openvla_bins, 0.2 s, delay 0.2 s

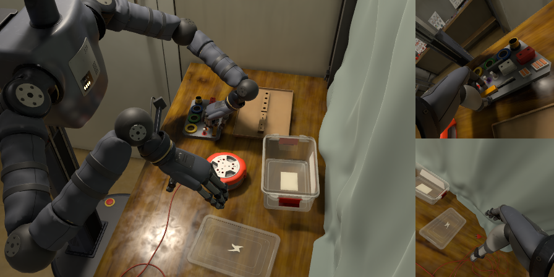R -25 115 923, 3 70 72, 98 11 -16, 96, tips 15 -12 123, 21 106 124, 4 106 125, -13 107 122, -28 104 102. L 29 -47 1570, -2 70 72, 99 10 -8, 9, tips 15 -29 125, 16 -63 126, 6 -43 74, -10 -40 67, -21 -39 60. Base. Camera 1123, -4 -70 -72

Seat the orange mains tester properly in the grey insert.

128 128 128 128 128 128 255 128 128 128 128 128 128 128 128 128 128 128 128 128 128 128 128 128 128 128 128 128 16 128 127 128 128 129 128 128 128 128 128 128 128 128 128 128 128 128 128
